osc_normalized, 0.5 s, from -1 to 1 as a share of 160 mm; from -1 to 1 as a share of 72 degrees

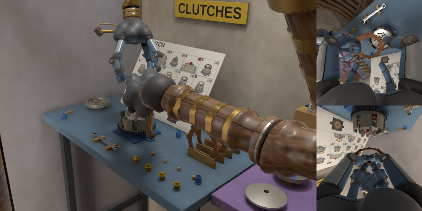R 599 160 993, 68 66 -33, -33 67 67, 1, tips 0 -10 177, 10 -1 178, -1 10 178, -11 1 177. L 647 206 1030, -24 -24 -94, -2 97 -24, 110, tips 0 65 179, 64 0 179, 0 -64 179, -64 0 179. Base. Camera -146 -354 1307, 80 48 -36, 52 -86 1

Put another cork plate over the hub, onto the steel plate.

[0.000, 0.000, 0.000, 0.000, 0.000, 0.000, 1.00, 0.000, 0.000, 0.000, 0.000, 0.000, 0.000, 0.000, 0.000, 0.000, 0.000, 0.000, 0.000, -0.058, -0.054, -0.193, -0.020, 0.017, 0.006, -0.28, 0.000, 0.012, 0.000, 0.012, 0.000, 0.000, 0.000, -0.012, 0.000, -0.012, 0.000, 0.000, 0.000, 0.000, 0.000]
